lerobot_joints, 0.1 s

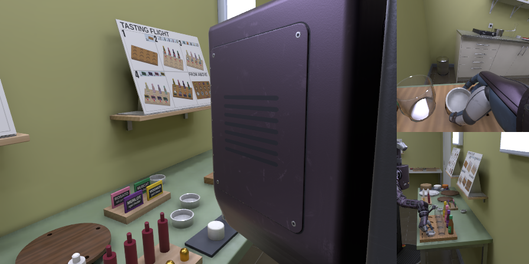R joints 49 43 -17 47 8 -61 94, 603 -571 891, 53 -3 -85, -7 -100 -1, 34, tips 12 8 104, 13 72 105, 5 38 53, -9 36 47, -18 35 43. Torso joints 655. Base. Camera -114 217 1178, 87 -47 -18, -48 -87 -4
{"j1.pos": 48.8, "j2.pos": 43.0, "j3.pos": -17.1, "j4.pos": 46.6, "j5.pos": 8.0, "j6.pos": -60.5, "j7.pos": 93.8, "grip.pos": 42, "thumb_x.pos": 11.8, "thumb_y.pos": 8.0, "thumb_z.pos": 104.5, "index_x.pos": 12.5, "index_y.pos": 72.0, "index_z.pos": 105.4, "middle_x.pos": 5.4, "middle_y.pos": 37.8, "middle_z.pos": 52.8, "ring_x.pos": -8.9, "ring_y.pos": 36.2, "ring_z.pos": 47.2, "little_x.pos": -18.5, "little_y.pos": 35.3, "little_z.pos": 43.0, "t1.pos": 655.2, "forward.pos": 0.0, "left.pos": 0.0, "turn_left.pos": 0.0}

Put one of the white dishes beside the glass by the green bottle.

{"j1.pos": 48.6, "j2.pos": 42.8, "j3.pos": -17.1, "j4.pos": 46.2, "j5.pos": 7.8, "j6.pos": -60.0, "j7.pos": 94.1, "grip.pos": 24, "thumb_x.pos": 12.6, "thumb_y.pos": 26.0, "thumb_z.pos": 102.5, "index_x.pos": 13.8, "index_y.pos": 54.7, "index_z.pos": 103.6, "middle_x.pos": 5.4, "middle_y.pos": 37.8, "middle_z.pos": 52.7, "ring_x.pos": -8.6, "ring_y.pos": 36.0, "ring_z.pos": 47.0, "little_x.pos": -18.1, "little_y.pos": 35.3, "little_z.pos": 43.1, "t1.pos": 655.3, "forward.pos": 0.0, "left.pos": 0.1, "turn_left.pos": 0.0}
